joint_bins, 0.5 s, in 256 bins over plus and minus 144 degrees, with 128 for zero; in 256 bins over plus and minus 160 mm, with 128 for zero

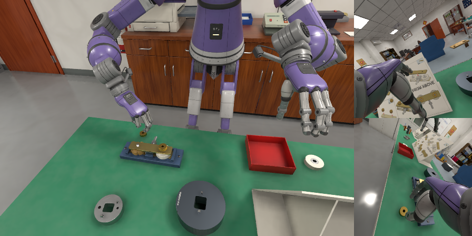R joints 49 60 -47 101 85 -50 -42, 437 -228 62, 0 -1 -100, 45 89 0, 37, tips 15 21 124, 24 73 125, 6 72 125, -10 40 66. L joints 42 42 -27 127 3 -78 57, 530 217 228, 43 2 -90, -88 -22 -42, 96, tips 15 12 123, 21 -106 124, 4 -106 125, -13 -107 122. Torso joints 467. Base. Camera 912 40 534, -74 -20 -65, -22 97 -5

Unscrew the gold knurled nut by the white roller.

132 114 127 132 91 119 179 99 128 128 128 128 128 128 128 128 128 128 128 128 128 128 128 128 128 128 128 255 128 128 128 128 128 128 128 128 128 128 128 128 128 128 128 128
